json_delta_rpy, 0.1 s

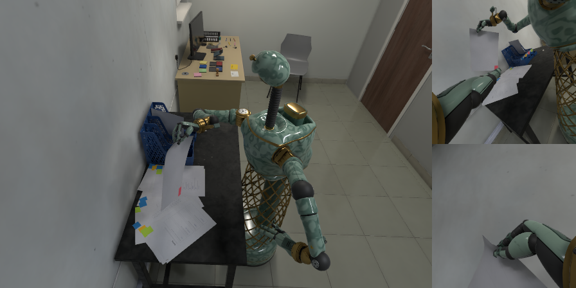R 481 -46 489, 75 56 -35, 64 -47 61, 0, tips 13 31 106, 17 39 104, 2 41 106. L 262 382 227, -15 -39 -91, -53 81 -26, 25, tips 46 -87 62, 22 -121 81, 4 -129 85. Camera 696 653 1102, -37 -66 -66, -88 47 2

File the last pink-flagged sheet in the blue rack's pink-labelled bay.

{"right": {"position": {"x": -4.0, "y": -18.1, "z": 10.8}, "rotation": {"roll": 2.0, "pitch": 0.7, "yaw": -2.8}}, "left": {"grip": 0.30}}
